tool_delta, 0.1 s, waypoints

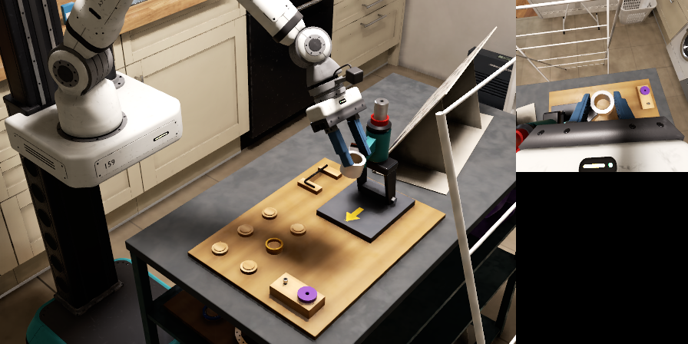R 176 714 1052, 39 81 -44, -72 -3 -69, 43. Base. Camera 969, -1 58 81, 100 2 0

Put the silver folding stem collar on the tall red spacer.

R507481478493501506491 B500500500
